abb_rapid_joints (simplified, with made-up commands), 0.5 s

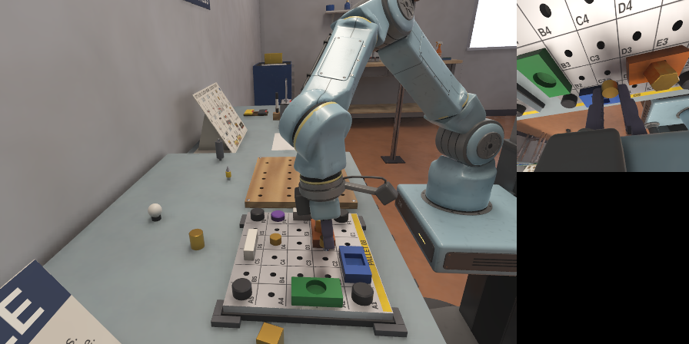R joints -20 42 38 90 -41 73 42, 439 379 55, -14 -1 -99, 0 -100 1, 20. Torso joints 465. Base. Camera 489 820 359, 13 -92 -38, -99 -12 -5
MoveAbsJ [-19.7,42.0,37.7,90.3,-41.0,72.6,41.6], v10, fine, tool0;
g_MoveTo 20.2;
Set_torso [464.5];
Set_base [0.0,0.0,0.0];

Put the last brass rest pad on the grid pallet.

MoveAbsJ [-19.7,42.1,37.5,90.6,-41.0,71.8,41.9], v10, fine, tool0;
g_MoveTo 10.5;
Set_base [0.0,-0.1,0.0];
